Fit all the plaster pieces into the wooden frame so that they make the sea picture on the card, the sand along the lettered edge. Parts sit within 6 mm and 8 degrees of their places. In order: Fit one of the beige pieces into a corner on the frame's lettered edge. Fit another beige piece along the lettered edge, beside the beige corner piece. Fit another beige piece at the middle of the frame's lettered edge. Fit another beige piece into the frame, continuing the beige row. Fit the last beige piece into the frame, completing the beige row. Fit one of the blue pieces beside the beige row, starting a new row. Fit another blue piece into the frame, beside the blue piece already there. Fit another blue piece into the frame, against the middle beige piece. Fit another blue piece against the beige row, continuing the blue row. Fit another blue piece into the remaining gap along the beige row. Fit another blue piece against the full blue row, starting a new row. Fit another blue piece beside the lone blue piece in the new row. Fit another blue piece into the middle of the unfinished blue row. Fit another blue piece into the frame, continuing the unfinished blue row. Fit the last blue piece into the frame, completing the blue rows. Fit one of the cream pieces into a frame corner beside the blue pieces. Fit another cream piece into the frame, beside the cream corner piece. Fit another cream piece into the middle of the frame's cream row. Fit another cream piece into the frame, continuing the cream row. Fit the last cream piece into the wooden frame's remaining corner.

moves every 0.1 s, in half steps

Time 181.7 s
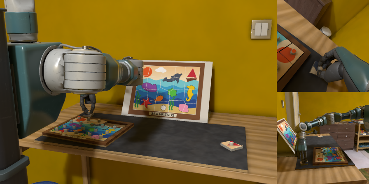C513 R436604581500600500405500531008t515535625i524558625m507558626r490540566l478539560e489545501

Rt500501499i499495500m500499499
Rt500506498i499498499m499497498
Rt500510497i499497499m499495498r500500498l501501499
Rt501512497i499498498r500500497l501500497
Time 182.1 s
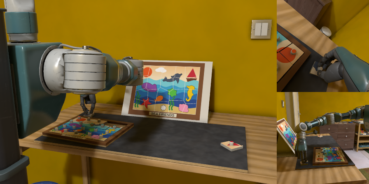C513 R436604580500600500405500531007t515535625i524557626m506557626r490540566l479539559e489545501

Ri499497499m500495498
R498496497t501510497i499496498r500500497l501500497
R498490497r500500497
R502474493500502500500l501500498
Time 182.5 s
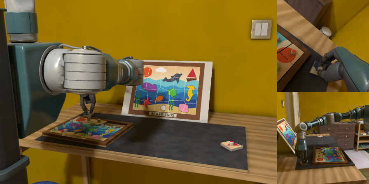C513 R436603580500600500405500531006t515536625i524557625m506557626r490540562l479539556e490545501

R511460481r500500497l500500498
R530454458500506500500
R548460431500510500500t500509497r500501497l500501498e603470456
R563478412500514500500e618472437
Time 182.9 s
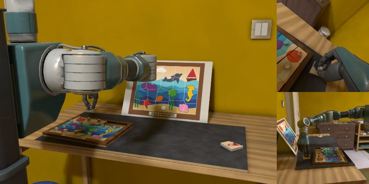C513 R442595572501600500407501536006t515536625i524557625m506557626r490540559l479540554e504539495

R565490402500516500500t500511496i499495498m500494497l500501498e614480425
R567498401498516501500t501512496r500501498e603486418
R565500402498514501500t501513496i499494498m500493497l500501499e591486415
R558506413498512501500l500501499e573490421
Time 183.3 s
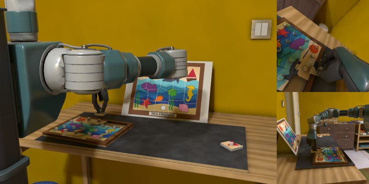C513 R456594552500600500411500546006t515536624i524557625m507557626r490541557l479541552e527535478

R550512427497510500500m499493497r499501499
R533520451499508498500
R518524471
R506516485t501511497i498495499m500494498r500501500
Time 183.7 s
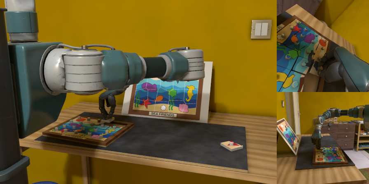C513 R464597541500600500414500551005t515537625i524557625m506557626r490542556l478541551e536535467

R501506494t501509498i499496499m500495498
hold
hold
R497500500498502501500t500509497
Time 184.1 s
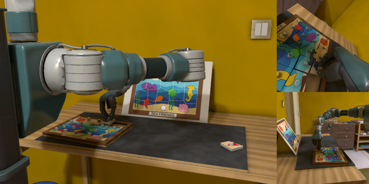C513 R465598540500600500414500551006t515536625i524557625m506557626r490543556l478542551e536535467

R498502501498504501500
R498506501
R497508500
R496512498
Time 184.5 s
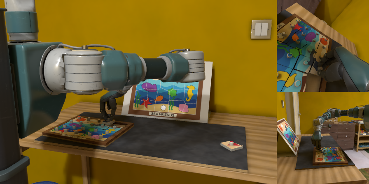C513 R465599540500600499415500553006t515536625i524557625m506557626r490543556l478542551e536536467

R496514498502500499500
R496514498
R496510498
hold
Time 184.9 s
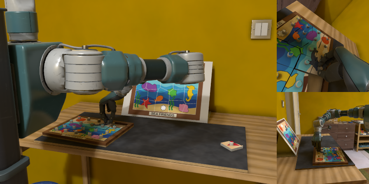C513 R464602540500600500415500553006t515536625i524557625m506557626r490543556l478542551e535537467

hold
R499500498t501508498i499497499m500496498
R499498498t500503499i500499499m500499499
Rt500499500i500501500m500501500
Rt500498500i500501500m500501500
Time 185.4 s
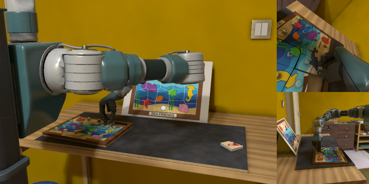C513 R464602540500600500415500553009t515535625i524558625m507558626r490543556l478542551e535537467

R497498500t500498500i500502500m500502500
R497496500t500498500i500502500m500502500
R500484497t500495500i500506500m500506500r500499501l500499501
R508470494t500492500i500508500m500508500r500499504l501498503
R535466480t500494499i499506500l501498505e521480468
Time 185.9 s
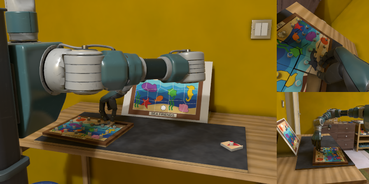C513 R465599540500600500415500553019t515530625i524564625m507564626r490542558l478540552e536536466

R567472465r500499507l500499503
R592482452m500501499l500500502
R603494446r500499505l500500502
R606500444498502501500r500500502
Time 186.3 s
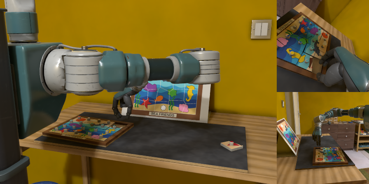C513 R483595531500600500415500553025t515527624i524567625m507567625r490540564l478539556e544535450

R606500444r500500502e526498413
R606500444l500500502
R607498445499500498500
R607500445
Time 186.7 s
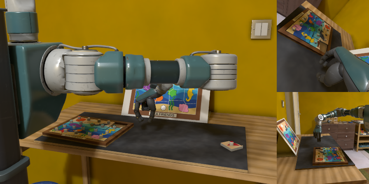C513 R507595519499600500415499553025t515527624i523567625m507567625r490540566l478539558e549535431

R607500445499502498500l501500501
R607498445
R608498443
R608498443
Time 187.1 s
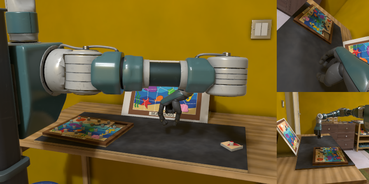C513 R527595509500600500416500554025t515527624i523567625m507567625r490540566l479539559e549535417

R607500445
R607500445
R606500444499502498500
R607498445499502498500e500494490
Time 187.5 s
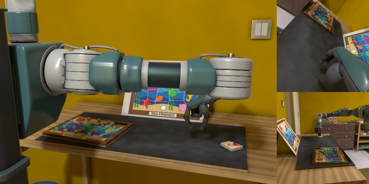C513 R553595495500600500416500554025t515527624i523567625m507567625r490540566l479539559e549534410

R604498445e501496502
R594502451e502500512
R579510458e504502518
R556516471
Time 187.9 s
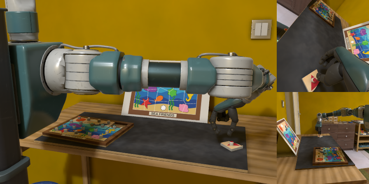C513 R572596486500600500416499555025t515527624i523567625m507567625r490540566l479539559e549534411

R533518481
R513512490
R502504496
hold
hold
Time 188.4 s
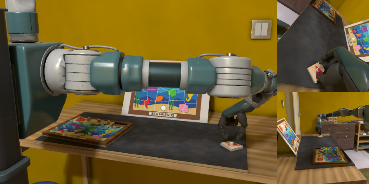C513 R579599482500600500416500555025t515527624i523567625m507567625r490540566l479539559e549534413

R497510500t500501500i500497500m500498500
R498520501t500504500i500495500m500496500
R500522500m500496500
R499516498i500495500m500496500
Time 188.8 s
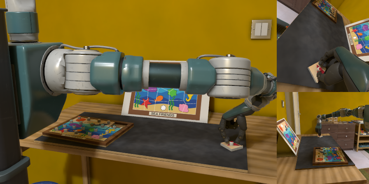C513 R579603483500600500416500555019t515529624i524562625m507564625r490540566l479539559e549535414

R496508498t500503500i500495500m500496500
Rt500503500i500495500m500496500
Rt500503500i500495500m500496500
Rt500503500i500494500m500495500
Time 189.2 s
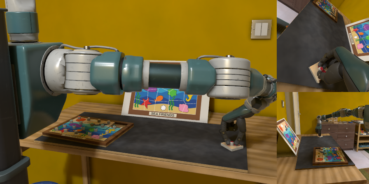C513 R579604482500600500416500555011t515533624i524557626m507559625r490540566l479539559e549536414

Rt500503500i500494499m500495500
Rt500499500i500499499m500498500
Rt500504499i499498499m500499499r500500499
Rt501509497i499497499m499498498r500500497l500500498
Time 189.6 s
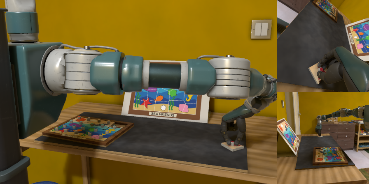C513 R579604483500600500416500555009t515532624i524554625m507557625r490540566l479539559e549536414

R499496498t501513496i499495498m499496497
R497488500500502500500t501511497r500500497l501500497
R490472503500506500500i499494498m500495498r500500497
R478456507500512500500r500500497l501501498
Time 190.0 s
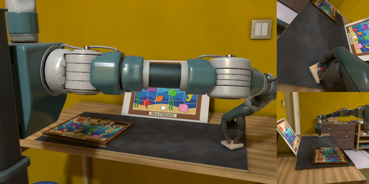C513 R579601483500600500417500556005t515535624i524554625m506557624r490540563l479539556e549535413

R457454519500526500500r500500497l500500498
R434462532500542500500r500500497l500500498
R417478540499552498500
R411490543502558499500r500501497l500501498
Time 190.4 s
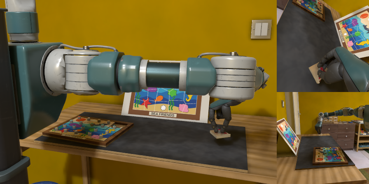C513 R567594489500600499436501576005t515535624i524553625m506557625r490540560l479540554e548533403

R407498543502560499500
R408500542502558499500
R411498543503556500500i498495498r499501498l500501499
R417498540503554500500
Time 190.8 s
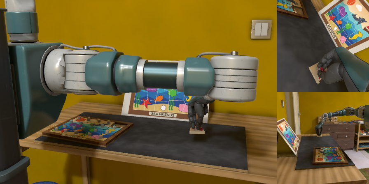C513 R548594498501600499473501596005t515535624i524553625m506557625r490541557l479541552e546532397

R417498538501552502500
R417498538500550500500
R417498540500552500500r500502499l500501499
R416498542502556499500
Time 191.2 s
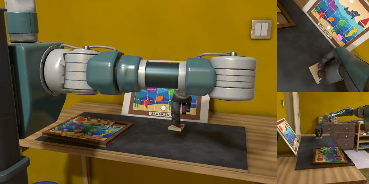C513 R533594506500600499505501600005t515535624i524553625m506557625r490542556l478541552e548533404

R414498543502558499500e514508591
R412498544502558499500
R411496545502560499500
R408498545500560500500
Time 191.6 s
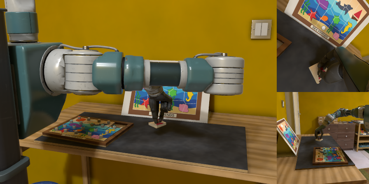C513 R513594516500600499550500587005t515535624i524553625m506557625r490543556l478542551e549536428

R408498545500560500500
R408500545500560500500e448516659
R410500544500560500500
R410500544499560498500e418514642
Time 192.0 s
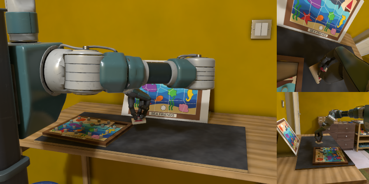C513 R494594526500600500582500558005t515535624i524553625m506557625r490543556l478542551e539540461

R411502540499556498500e412496627
R419506536499550498500e415474606
R437512530500542500500e427472579
R457520519500528500500e449482548
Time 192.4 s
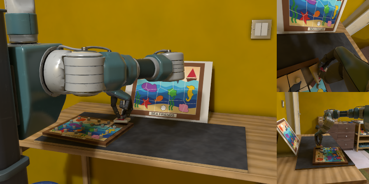C513 R479595534500600499596500528005t515535624i524553625m506557625r490543556l478542551e521537484

R475520510500516500500e470488526
hold
R497502500500502500500
R497498500
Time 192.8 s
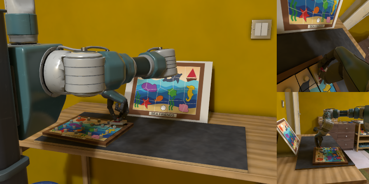C513 R475598536500600500599500517005t515535624i524553625m506557625r490543556l478542551e517536488

hold
R497500500500498500500
R502502499500494500500e503490498
R504504499500494500500e503486498
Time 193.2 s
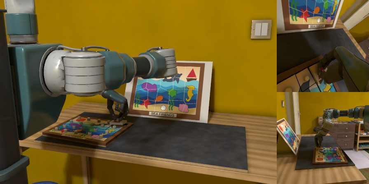C513 R475599536500600499598500519005t515535624i524553625m506557625r490543556l478542551e517535488

R503506500e500486500
R499510498
R497512500e497488505
R498514497e497486505
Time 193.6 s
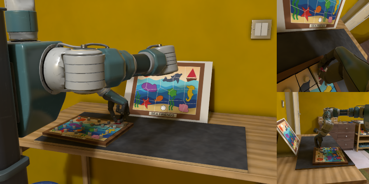C513 R475601536500600499598500520005t515535624i524553625m506557625r490543556l478542551e517533488

R499510498e497488505
R499506498e497492502
R499504498
hold
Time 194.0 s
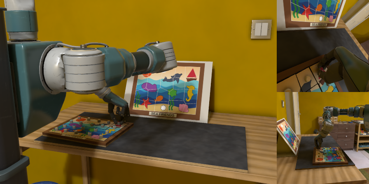C513 R475603536500600499598500520005t515535624i524553625m506557625r490543556l478542551e516531488

R497500500
hold
Rt501506498i499497499m500497499
Rt500501500i500499500m500499500
Rt500499500i500501500m500501500
Rt500499500i500502500m500502500
Rt500498500i500502500m500502500
Rt500497500i500503500m500503500
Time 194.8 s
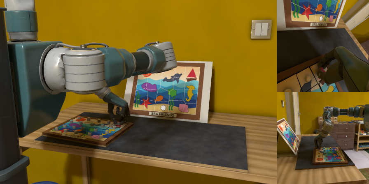C513 R475603536500600499598500520010t515532624i524556625m506559625r490543556l478542551e516531488

Rt500493500i500511500m500508500r500498502l500498502
Rr500499504l500499503
Rt500497500r500498507l500498504
Rl501498504
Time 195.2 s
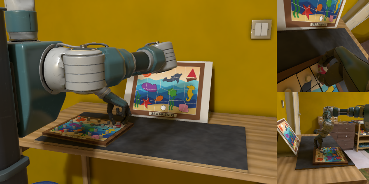C513 R475603536500600499598500520025t515527624i524566625m506567625r490541561l478540554e516531488

Ri500501500r500499503l501499505
Rr500500502l501499504
Rr500500502l501500503
Rr500500502
R499492498r500500502l500500501
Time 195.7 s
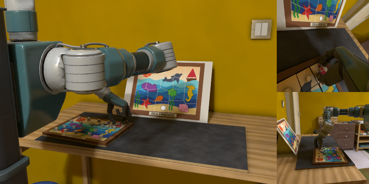C513 R475603536500600499598500520025t515527624i524567625m506567625r490541564l479539559e516531488

R499478498
R499458498r500499501e500462497
R500434497e502436493
R504410492e503410485
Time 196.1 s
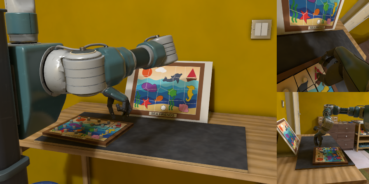C513 R476595536500600500598500520025t515527624i524567625m506567625r490540566l478539560e516523488

R512394486e504396473
R518396478e509402463
R523410471e512412454
R526432469e514430453
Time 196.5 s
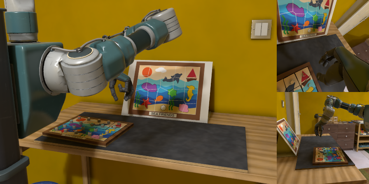C513 R480574532500600500598500520025t515527624i524567625m506567625r490540566l478539560e518503480

R525458470e517460461
R518478475
hold
R499498496
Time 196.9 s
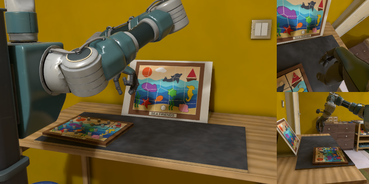C513 R484568527499600500598501520025t515527624i524567625m506567625r490540566l478539560e521497474

R497500500
hold
hold
hold
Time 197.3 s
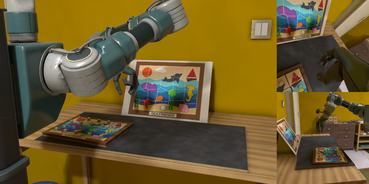C513 R484568527500600500598500520025t515527624i524567625m506567625r490540566l478539560e521497474

hold
hold
hold
hold
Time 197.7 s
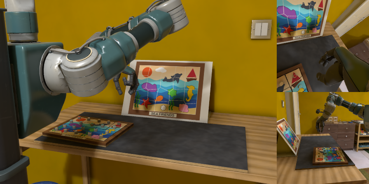C513 R484568527500600500598500520025t515527624i524567625m506567625r490540566l478539560e521497474

done
